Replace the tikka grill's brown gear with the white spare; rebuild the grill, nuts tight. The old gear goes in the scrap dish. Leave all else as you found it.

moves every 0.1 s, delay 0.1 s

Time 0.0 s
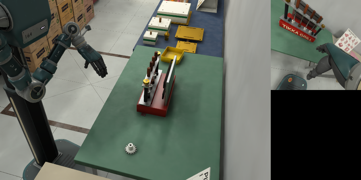C541 R457688503500600500587500452096t515488623i521606624m504606625r487607622l472604602e392681456

hold
B500502501
B499509503
R500500501 B498518507
B497528511
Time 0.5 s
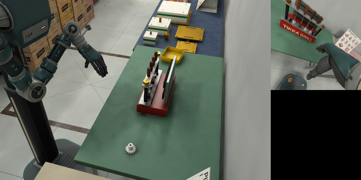C541 R457688504500600500588500452096t515488623i521606624m504606625r487607622l472604602e393681457

B496537514
B494545517
B493551519
B493555521
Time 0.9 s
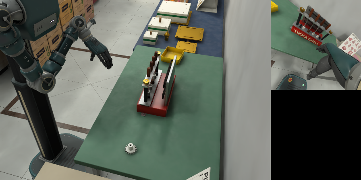C541 R464688527500600500590500457096t515488623i521606624m504606625r487607622l472604602e402681477

B493558522
B492561524
B492562524
B492562524
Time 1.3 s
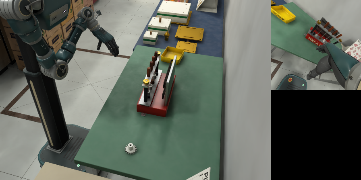C541 R469688552500600500592500462096t515488623i521606624m504606625r487607622l472604602e409681495

B493560523
B493557522
B494552520
B494546518
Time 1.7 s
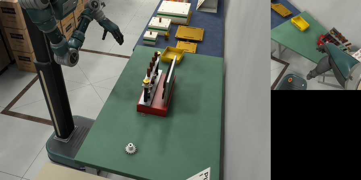C541 R474688585500600500595500469096t515488623i521606624m504606625r487607622l472604602e419681527

B495539515
B496531512
B498522508
B499513505
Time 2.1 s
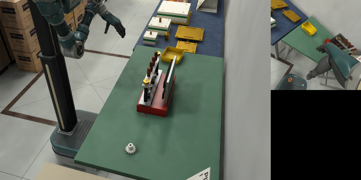C541 R475688601500600500596500472096t515488623i521606624m504606625r487607622l472604602e422681539

hold
hold
hold
hold
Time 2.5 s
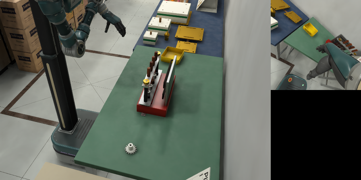C541 R476688602500600500596500473096t515488623i521606624m504606625r487607622l472604602e423681542

hold
hold
hold
Ri501500500r500487501l500497502
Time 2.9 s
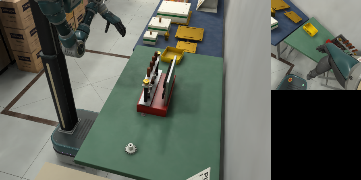C541 R476688602500600500596500473096t515488623i521606624m504606625r487607622l472604602e423681542

Ri502500500m501500500r500460494l502476507
Ri502500500m502500500r502439468l506444494
Rm502500500r503450451l507440465
Rr502476457l504463454
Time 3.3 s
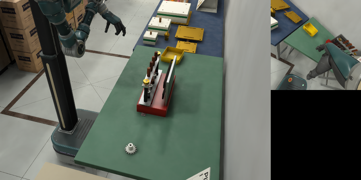C541 R476688602500600500596500473096t515488623i523605624m505606625r488551603l476560605e423681543

Rr501495479l501492467
Rl500501486
Rr500500495l501501494
R500500500r500501495
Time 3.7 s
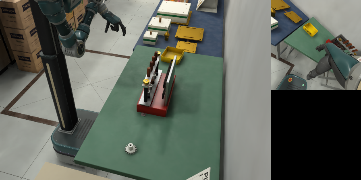C541 R476688602500600500596500473096t515488623i523606624m506606625r490539571l478539562e423681543

R501500500500499499500
R504500500500498499500
R507501500500497498500
R510501500499496497500e501500496
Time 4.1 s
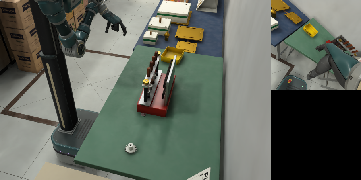C541 R477688602501600500597499474096t515488623i523606624m506606625r490540566l479539559e424681542

R512501501499494496500e501501496
R515501501499493495500e503501494
R518500500499492494500e505501491
R520499500499491493500e505500490
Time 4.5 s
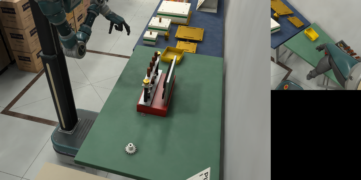C541 R483688603508600499598492483096t515488623i523606624m506606625r490540566l479539559e425681540

R523498500498490492500e505500489
R525498500498489490500e506500488
R527497499497488489500e507500486
R529495498497487488500e508500485
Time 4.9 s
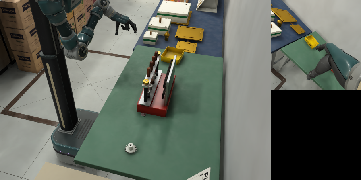C541 R494687602520598498598480499096t515488623i523606624m506606625r490540566l479539559e427681536

R531493498496486487500e508499484
R532491498495485486500e509499484
R533489497494485485500e509498483
R534486496494484483500e509498481
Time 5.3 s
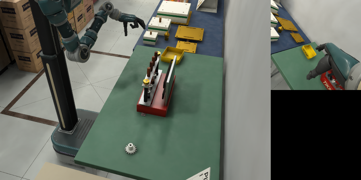C541 R510683601541591497589461523096t515488623i523606624m506606625r490540566l479539559e432680528

R534483495493484481500e510497480
R534480493492484480500e510496479
R533477492491484479500e510495479
R532474491490484477500e511494478
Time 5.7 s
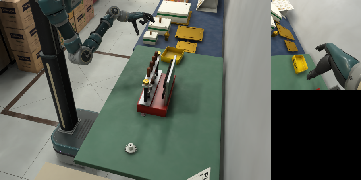C541 R526674598565576499567443548096t515488623i523606624m506606625r490540566l479539559e436678520

R529471490489485476500e511494477
R527468489488485474500e511493477
R525464488488485472500e511491477
R521462486488486471500e510490476
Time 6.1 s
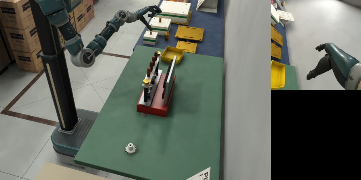C541 R538660594588548505531435570096t515488623i523606624m506606625r490540566l479539559e441675510

R517459484487487470500e510489476
R513456483487487468500e510489477
R508454482487488467500e510488477
R503454480487489466500e509486476
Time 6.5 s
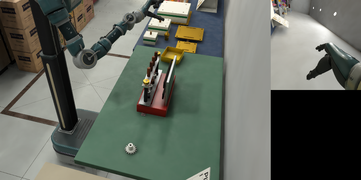C541 R545640586598507517489446583096t515488623i523606624m506606625r490540566l479539559e446670500

R497453479487489465500
R491453477488490463500
R485454478488490462500e509484478
R478454483487489459500e513480479
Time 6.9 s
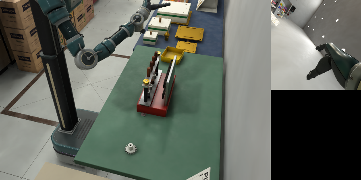C541 R541619577586462534456477587096t515488623i523606624m506606625r490540566l479539559e449664490

R470454495485488455500e520475482
R460460517481485449500e530469489
R452472540478482446500e540462497
R450488551476480447500e544456503
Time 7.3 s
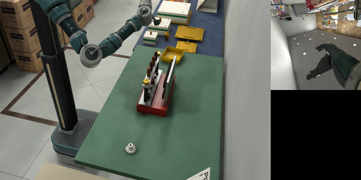C541 R527603580544431558443528577096t515488623i523606624m506606625r490540566l479539559e456655485

R451503549476479450500e542453507
R454514538476478452500e538450508
R459523527476476454500e534448509
R466529517476475456500e530446510
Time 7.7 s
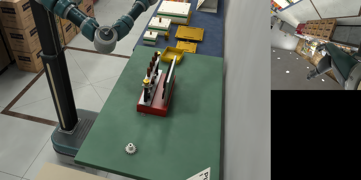C541 R502608600467455583472589537096t515488623i523606624m506606625r490540566l479539559e476631488

R475534509476474459500e526445513
R483536503476474463500e522446516
R490537497475475465500e519446520
R498536491475476468500e514445519
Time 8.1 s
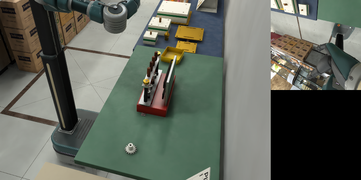C541 R493625600428513568519598502096t515488623i523606624m506606625r490540566l479539559e486609494

R505533484474477470500e510446521
R511528477473477473500e506448522
R517521471473478475500e503452523
R522514467473479477500e499453521
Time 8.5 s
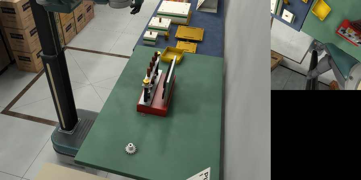C541 R497638591425557534554582482096t515488623i523606624m506606625r490540566l479539559e488592500

R524507463472481480500e497458522
R526498462472483482500e494460521
R527491462473485484500e492462521
R526485462473486486500e491465520
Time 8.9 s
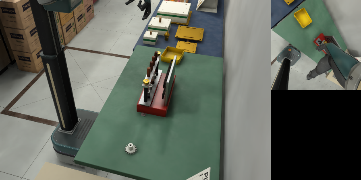C541 R510640571444581482582550473096t515488623i523606624m506606625r490540566l479539559e486570511

R525480464474489488500e490468519
R523476466475491489500e489471518
R520473469477492490500e489475517
R517471472478494492500e489478515
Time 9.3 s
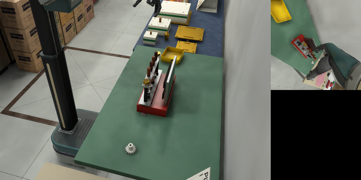C541 R520632557460577450591528471096t515488623i523606624m506606625r490540566l479539559e483560517

R514471476480495493500e489480515
R512471479482496494500e490483513
R510473482484497494500e491486512
R507475485486498495500e492489510
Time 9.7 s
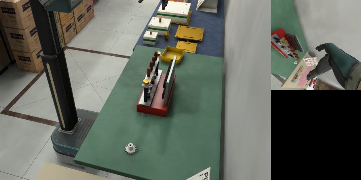C541 R527619546471563428595511472096t515488623i523606624m506606625r490540566l479539559e478551522

R505479488488499496500e493491509
R504482490490500497500e495493507
R502486493493500498500e497495505
R501491496496500499500e498497503
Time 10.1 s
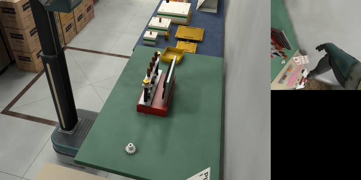C541 R529610540475552418596502472096t515488623i523606624m506606625r490540566l479539559e475547526

R500496499
hold
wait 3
R498499500
R497499500
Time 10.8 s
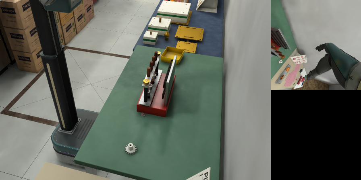C541 R530608539475550417596501472096t515488623i523606624m506606625r490540566l479539559e474546527

hold
R498500501
hold
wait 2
R499504500e500505500
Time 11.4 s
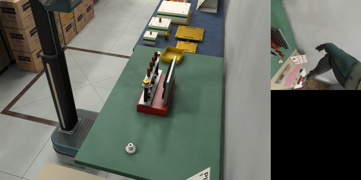C541 R529608539475550417596501472096t515488623i523606624m506606625r490540566l479539559e474545527

R499510500e500511500
R499516501e501517500
R499520501e501521500
R499524501e502524501
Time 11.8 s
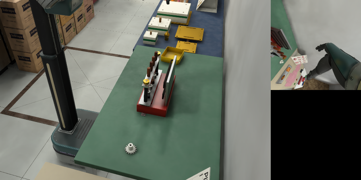C541 R529615539475550417596501472096t515488623i523606624m506606625r490540566l479539559e474551527

R498525501e502525501
R498524501e502524500
R499522500e501523500
R499521500e501523500
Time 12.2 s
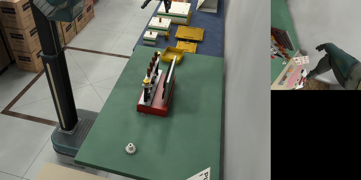C541 R529624539475550417596501472096t515488623i523606624m506606625r490540566l479539559e474559527

R499521500e501523500
R499522501e501523500
R499521501e500522500
R499521501e500522500
